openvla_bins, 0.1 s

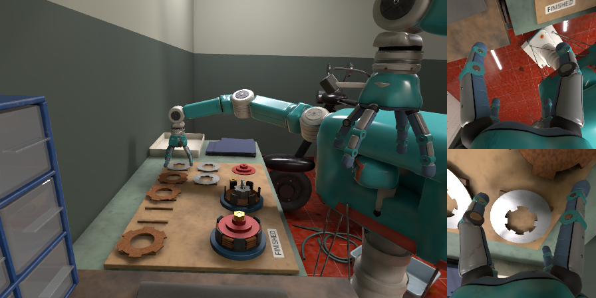R -205 54 1192, -3 95 31, -88 -17 45, 126, tips 0 -70 124, 90 0 114, 0 70 124, -95 0 110. L 248 8 422, -2 95 31, -49 -28 83, 126, tips 0 73 123, 73 0 123, 0 -73 123, -73 0 123. Base. Camera 1223, 2 -95 -31

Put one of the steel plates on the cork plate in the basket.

128 129 128 128 128 128 252 128 130 128 129 128 127 128 127 128 128 128 128 128 128 128 128 128 128 255 128 128 128 128 128 128 128 128 128 128 128 128 128 128 128
